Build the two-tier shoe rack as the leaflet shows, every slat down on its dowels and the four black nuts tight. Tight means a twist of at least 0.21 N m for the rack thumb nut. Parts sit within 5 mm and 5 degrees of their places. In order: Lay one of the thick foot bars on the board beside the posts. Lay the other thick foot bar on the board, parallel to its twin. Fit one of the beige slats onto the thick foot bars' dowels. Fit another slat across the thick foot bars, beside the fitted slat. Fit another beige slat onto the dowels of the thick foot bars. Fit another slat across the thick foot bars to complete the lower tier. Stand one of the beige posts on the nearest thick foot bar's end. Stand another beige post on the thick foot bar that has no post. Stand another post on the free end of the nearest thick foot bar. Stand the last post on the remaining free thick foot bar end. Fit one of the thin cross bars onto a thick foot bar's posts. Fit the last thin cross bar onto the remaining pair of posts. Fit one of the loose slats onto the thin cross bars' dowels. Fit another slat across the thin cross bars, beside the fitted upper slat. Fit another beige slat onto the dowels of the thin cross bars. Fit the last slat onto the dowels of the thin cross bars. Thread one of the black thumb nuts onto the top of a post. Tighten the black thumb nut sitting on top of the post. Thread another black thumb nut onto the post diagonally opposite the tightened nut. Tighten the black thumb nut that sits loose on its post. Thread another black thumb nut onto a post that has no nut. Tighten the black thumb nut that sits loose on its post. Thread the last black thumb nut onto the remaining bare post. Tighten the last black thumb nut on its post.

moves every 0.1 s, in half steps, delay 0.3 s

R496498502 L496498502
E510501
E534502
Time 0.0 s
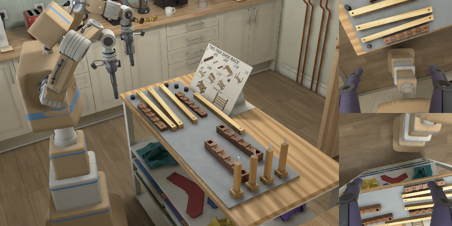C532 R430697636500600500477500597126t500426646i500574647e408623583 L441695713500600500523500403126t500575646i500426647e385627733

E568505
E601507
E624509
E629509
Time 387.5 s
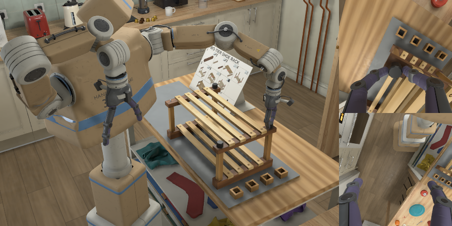C532 R460653489500600500559500581126t500426646i500574647e411584464 L597724592500600500448500415026t500521645i500479646e550633616

L494498502500464500500
L494500502500422500500t500502501
L494498500500398500500
L494498500500390500500
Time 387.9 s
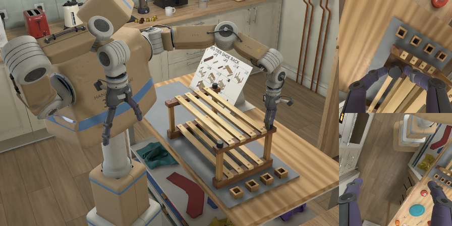C532 R460653489500600500559500581126t500426646i500574647e411584464 L597724592500600500451500413031t500524645i500476646e550633616

L494496500500392500500
L494498502500390500500
L494496500500392500500
L494496500500390500500e498506488
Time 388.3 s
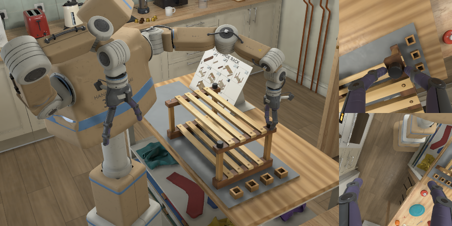C532 R460653489500600500559500581126t500426646i500574647e411584464 L597724592500600500522500403034t500526646i500475646e550636615

L494496500500392500500e498498492
L494496502502392500500
L492496502502392500500e498500488
L492498500500392500500e500500494
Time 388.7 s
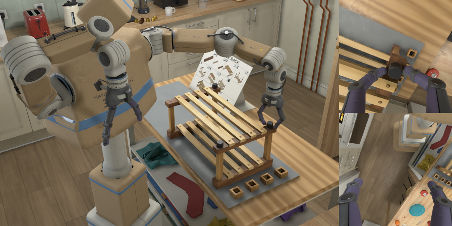C532 R460653489500600500559500581126t500426646i500574647e411584464 L597724592500600500585500448034t500526646i500475646e550639614

L494496500500390500500e500500492
L494496502500390500500
L494494502500392498500e498506494
L492496502500390500500e498502492
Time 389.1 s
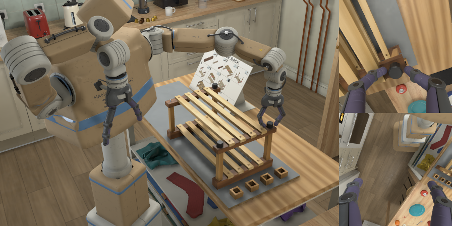C532 R460653489500600500559500581126t500426646i500574647e411584464 L597724592500600500597500525034t500526646i500475646e550638614

L492498500500392500500e498498492
L492498500500388500500e498504492
L494494500500390500500e498500490
L494496502500392500500
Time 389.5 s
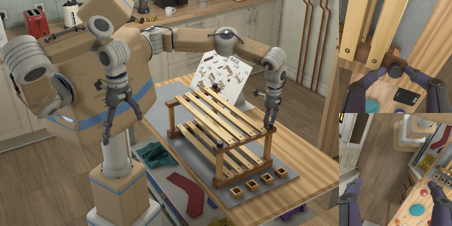C532 R460653489500600500559500581126t500426646i500574647e411584464 L597724592500600500551500586033t500526646i500475646e550638614

L494496502500390500500e498502490
L492496502500390500500
L492496500500390500500e496502492
L492498502500390500500e500502494
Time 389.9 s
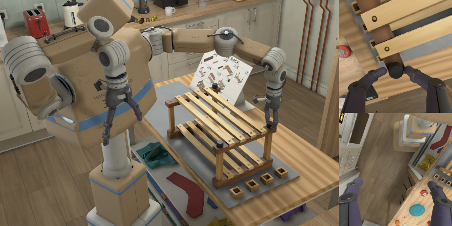C532 R460653489500600500559500581126t500426646i500574647e411584465 L597724592500600500474500596033t500526646i500475646e550638614

L494496502500390500500e500500492
L494496500500388500500
L494496500500390498500e498506494
L492496502500394498500
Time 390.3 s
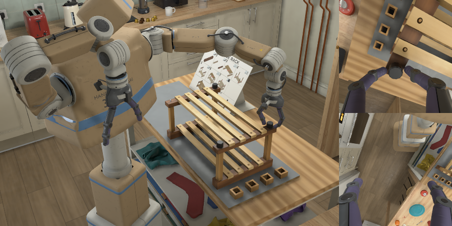C532 R460653489500600500559500581126t500426646i500574647e411584464 L597724592500600500413500549033t500526646i500475646e550638614

L494496502500426500500
L494498502500468500500
hold
hold
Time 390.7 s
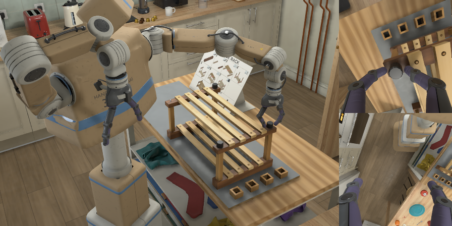C532 R460653489500600500559500581126t500426646i500574647e411584464 L597724592500600500403500474033t500526646i500475646e550639614

Lt500496500i500502501
Lt500495500i500504501
Lt500495500
Lt500499500i500502500
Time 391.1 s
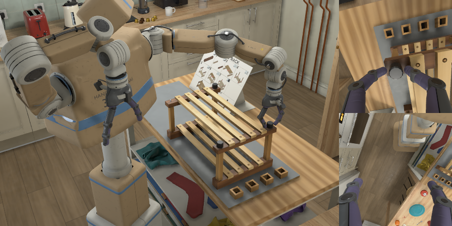C532 R460653489500600500559500581126t500426646i500574647e411584464 L598724592500600500405500468033t500525646i500475646e550640614

Lt500492498i500510497
Lt500484494i500523491
L492496502500502500500t500478490i500531485
L492496500500536500500t500481492i500527488
L492494500500578500500t500483493i500524489e500490498
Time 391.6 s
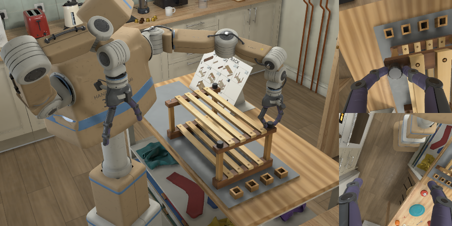C532 R460653489500600500559500581126t500426646i500574647e411584464 L598724592500600500405500468025t500521646i500479647e550640614

L492494500500602500500t500485494i500523491e500482500
L492494502500606500500i500522491
L492494500500606500500t500486495
L494496500500608500500i500521492
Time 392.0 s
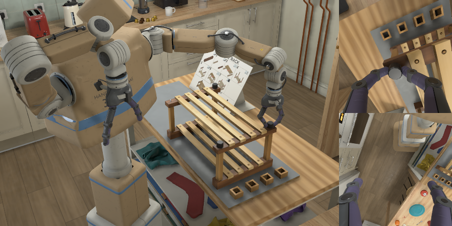C532 R460653489500600500559500581126t500426646i500574647e411584464 L597724592500600500400500494021t500518645i500481646e550639614

L492496500500608500500e496500492
L494494500500608500500t500486495i500520492e500502490
L494496500500610500500t500487495i500519493
L494496500500610500500i500518493e500500490
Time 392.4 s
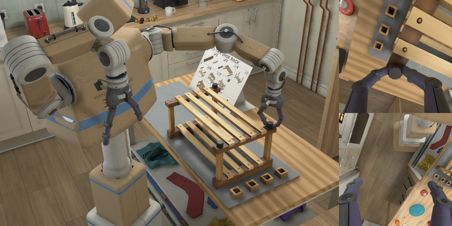C532 R460653489500600500559500581126t500426646i500574647e411584464 L597724592500600500424500566021t500519646i500481646e550635615

L494496500500606500500e502508490
L492496500500606500500t500488496e498512490
L492496500500608500500e500508490
L492496500500610500500i500517494e500502492
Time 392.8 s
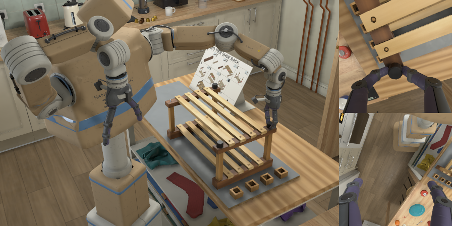C532 R460653489500600500559500581126t500426646i500574647e411584464 L597724592500600500494500600022t500519646i500481646e550634616

L494496500500610500500e500502490
L492496500500608500500
L492496500500608500500t500488496i500516495e500504490
L492496500500606500500t500489496i500515495e502508490
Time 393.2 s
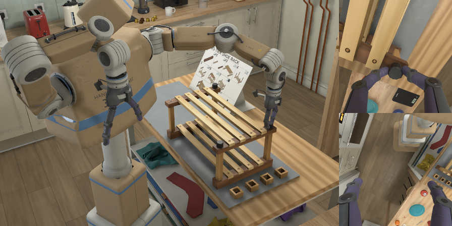C532 R460653489500600500559500581126t500426646i500574647e411584464 L597724592500600500566500575022t500519646i500481646e550635616

L494496500500608500500i500514495e502508488
L494496500500606500500t500491497i500512496
L492496500500606500500i500510496e502502492
L492496500500606500500t500492498i500509497e498508490
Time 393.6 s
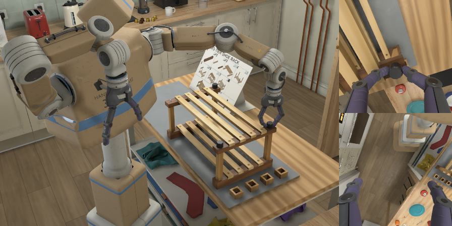C532 R460652489500600500559500581126t500426646i500574647e411584465 L597724592500600500600500507022t500520646i500481647e550635616

L492498500500606500500e502506492
L494496500500610500500t500492497e502506490
L494496500500608500500e502506490
L492498500500606500500t500493497i500509497e500506490
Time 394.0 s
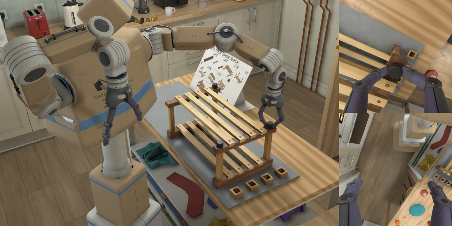C532 R460653489500600500559500581126t500426646i500574647e411584464 L597724592500600500576500436022t500520646i500480647e550635615

L492496500500608500500i500510497e502500492
L494496502500604500500t500491497i500514495
L494496502500572500500t500489496i500517494
L494496500500530500500t500488496i500518493
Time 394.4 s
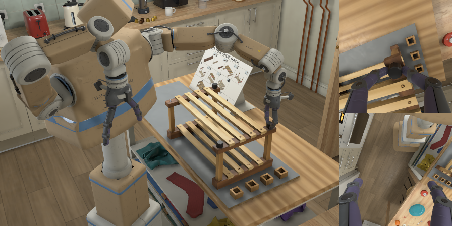C532 R460653489500600500559500581126t500426646i500574647e411584465 L597724592500600500517500401022t500519646i500480647e550635615

hold
hold
hold
hold
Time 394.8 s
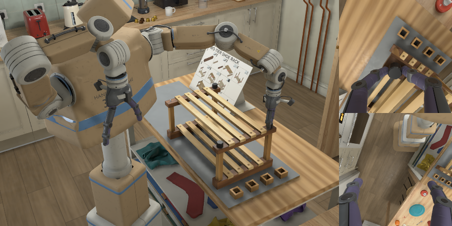C532 R460653489500600500559500581126t500426646i500574647e411584464 L597724592500600501457500410022t500519646i500480646e550633615

Lt500489496i500517494
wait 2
L496494500t500494498i500510497
Lt500499500i500502500
Lt500502500i500498500
L494496500t500503500i500496500
Lt500504500i500496500
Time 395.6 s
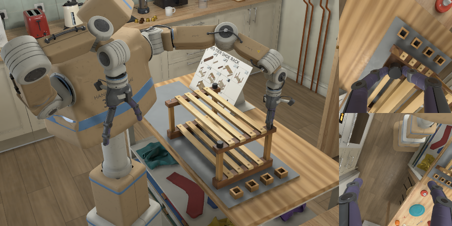C532 R460653489500600500559500581126t500426646i500574647e411584464 L597724592500600500458500409022t500519646i500480647e550633615

Lt500503500
Lt500503500
hold
hold
Lt500501500
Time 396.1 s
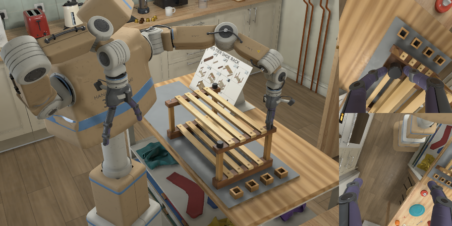C532 R460653489500600500559500581126t500426646i500574647e411584464 L597724592500600500457500410032t500524646i500475647e550633615

L494496502500486500500
L494496502500446500500
L494496500500410498500
L496496500500392498500
L494496502500392500500
L494498502500394500500
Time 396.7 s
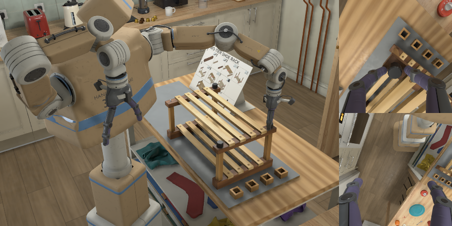C532 R460653489500600500559500581126t500426646i500574647e411584464 L597724592499600500472500404034t500526646i500475647e550634615

L494498502500392500500
L492496502500394500500e498510490
L492496500500392500500e498502492
L492496500500392500500e498502492
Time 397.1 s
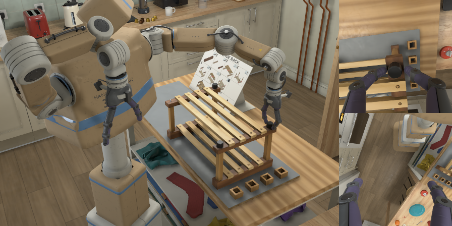C532 R460653489500600500559500581126t500426646i500574647e411584464 L597724592500600500549500413034t500526646i500475647e550638615

L494496500500392500500e498502488
L494496502500390500500
L494496502500394500500e500500492
L492496502500394500500
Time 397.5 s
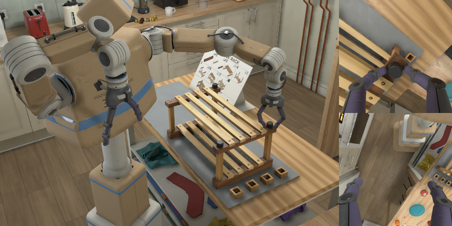C532 R460653489500600500559500581126t500426646i500574647e411584464 L597724592500600500596500471034t500526646i500475647e550638614

L492496500500392500500e498504490
L492496502500392500500e498504490
L494496500500392500500e498502488
L494496500500394500500e498502490
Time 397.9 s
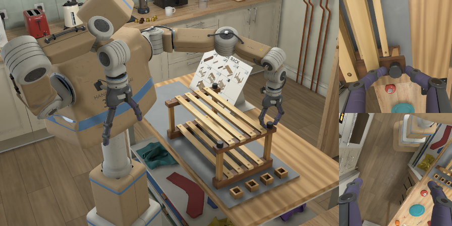C532 R460653489500600500559500581126t500426646i500574647e411584464 L597724592500600500588500547034t500526646i500475647e550638615

L494496500500392500500e498500490
L492496502500390500500
L492496502500392500500e498504492
L492498502500394500500e500500494
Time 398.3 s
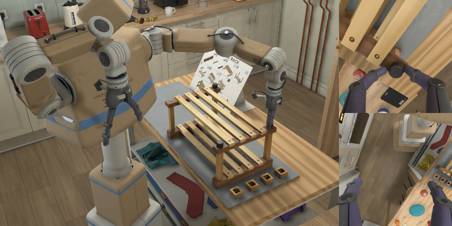C532 R460653489500600500559500581126t500426646i500574647e411584464 L597724592500600500530500595034t500526646i500475647e550639614

L494496500500392500500e498498490
L494496500500390500500
L494494500500394500500e498502488
L494496502500394500500
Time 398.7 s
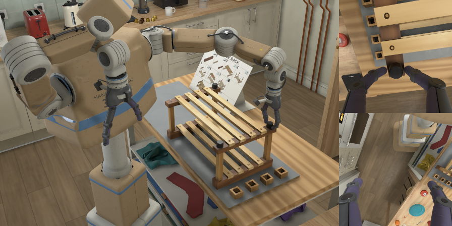C532 R460653489500600500559500581126t500426646i500574647e411584464 L597724592500600500454500589034t500526646i500475647e550638614

L494496502500394498500e500504496
L492498500500394498500
L492496500500408500500
L492496502500448500500
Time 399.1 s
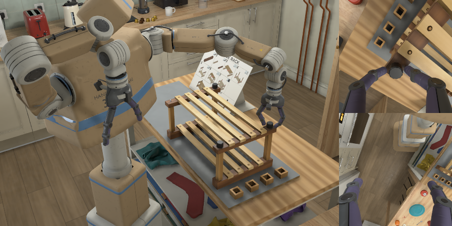C532 R460653489500600500559500581126t500426646i500574647e411584464 L597724592500600500404500529034t500526646i500475647e550638613

L494496502500484500500
hold
hold
hold
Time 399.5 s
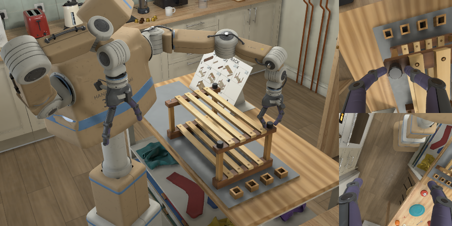C532 R460653489500600500559500581126t500426646i500574647e411584464 L597724592500600500405500469034t500526646i500475647e550640613

hold
hold
L490496502
hold
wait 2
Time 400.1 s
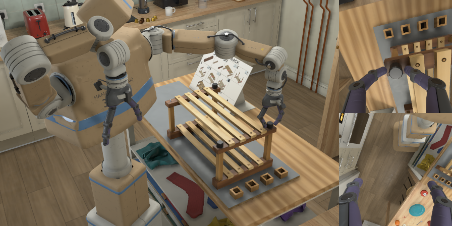C532 R460653489500600500559500581126t500426646i500574647e411584464 L598724592500600500405500469034t500526646i500475647e550640612

Lt500496500i500504500
Lt500495500i500506500
Lt500495500
Lt500494498i500509497
L492498502500504500500t500485494i500522491
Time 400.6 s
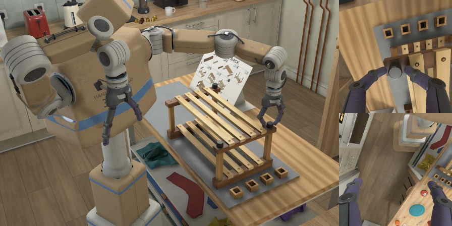C532 R460653489500600500559500581126t500426646i500574647e411584464 L597724592500600500405500469033t500525646i500475647e550640613

L492498502500536500500t500484493i500525489
L494496500500576500500t500484493i500525489
L494496500500600500500t500483493i500527488e500482500
L494496500500608498500t500482493
